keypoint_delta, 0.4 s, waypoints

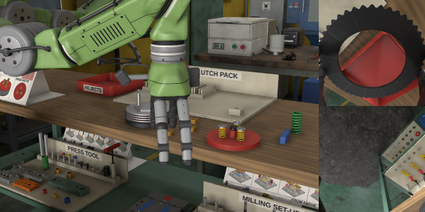R 13 262 671, 0 100 0, -10 0 100, 126, tips 18 -89 137, 18 89 137, -18 89 137, -18 -89 137. L -163 266 1562, 0 100 -1, -99 0 -16, 126, tips 19 78 143, 18 -78 143, -18 -79 143, -18 79 143. Base. Camera 1302, 0 28 96, 100 2 0

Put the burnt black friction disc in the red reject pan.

R500500500t500500500i500500500m500500500r500500500 L455511591503499504494500500t499475507i501540508m501540508r501459508 B500500500
